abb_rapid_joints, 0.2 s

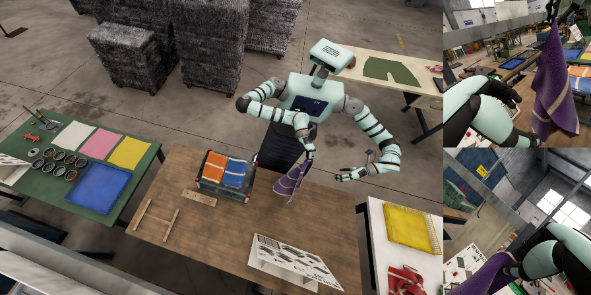R joints 92 51 -69 122 58 -77 108, 473 17 1358, 44 32 -84, 79 30 53, 0, tips 14 31 106, 16 43 106, 3 42 105. L joints 35 63 -14 106 125 -79 37, 443 211 1266, -21 -54 -81, -85 51 -12, 50, tips 13 -8 105, 18 -70 105, 3 -71 105. Torso joints 441. Base. Camera 1005 -280 2125, -51 -14 -85, -31 95 2
T_ROB_R: MoveAbsJ [92.0,50.7,-68.6,121.6,58.4,-77.0,108.0], vmax, fine, tool0;
T_ROB_R: g_MoveTo 0.0;
T_ROB_R: Set_thumb [13.8,30.9,105.6];
T_ROB_R: Set_index [16.2,43.1,105.7];
T_ROB_R: Set_middle [2.8,42.0,105.4];
T_ROB_L: MoveAbsJ [35.4,63.2,-14.3,106.3,124.9,-78.9,36.6], vmax, fine, tool0;
T_ROB_L: g_MoveTo 50.2;
T_ROB_L: Set_thumb [12.6,-7.6,104.6];
T_ROB_L: Set_index [17.7,-70.3,105.4];
T_ROB_L: Set_middle [3.2,-70.7,105.5];
Set_torso [440.7];
Set_base [0.0,0.0,0.0];

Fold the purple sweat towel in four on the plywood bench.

T_ROB_R: MoveAbsJ [92.6,50.5,-68.8,121.7,57.8,-77.9,107.4], vmax, fine, tool0;
T_ROB_R: Set_thumb [15.3,56.2,94.5];
T_ROB_R: Set_index [16.4,27.1,98.8];
T_ROB_R: Set_middle [4.2,34.6,101.9];
T_ROB_L: MoveAbsJ [32.4,64.5,-13.5,107.3,123.6,-75.9,39.9], vmax, fine, tool0;
T_ROB_L: Set_thumb [12.7,-7.7,104.7];
T_ROB_L: Set_index [18.1,-71.0,104.6];
T_ROB_L: Set_middle [3.1,-70.6,105.5];
Set_base [0.0,-0.1,0.0];
